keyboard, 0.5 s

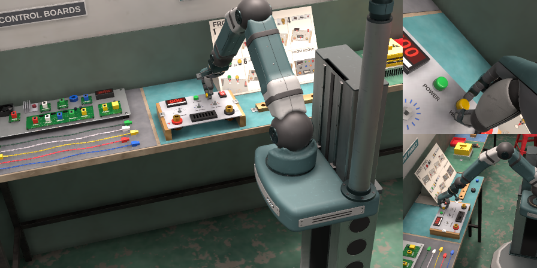R -39 1050 1822, -1 100 2, -35 -2 94, 8, tips 16 32 124, 15 65 126, 7 45 63. Base. Camera 1117, -4 56 83, 100 6 0

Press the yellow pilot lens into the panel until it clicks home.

> r3 z7 thumb 0 -4 0 index 0 1 -1 middle 0 -2 9
